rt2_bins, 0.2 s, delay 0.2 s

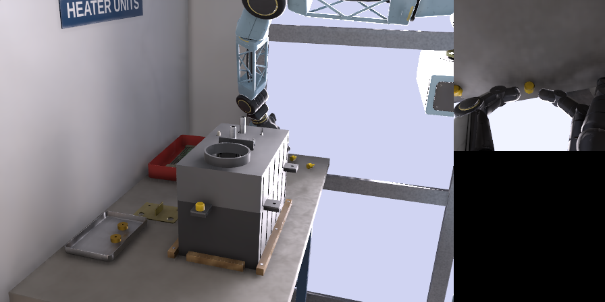R 606 -416 18, -20 -46 -86, 89 -45 3, 32, tips 0 -29 158, 30 125 157, 0 26 160, -30 125 157. Base. Camera 276 1221 651, 28 -89 -35, -95 -30 2

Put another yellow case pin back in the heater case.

0 128 128 127 128 128 128 201 128 128 128 128 128 128 128 128 128 128 128 128 128 128 128
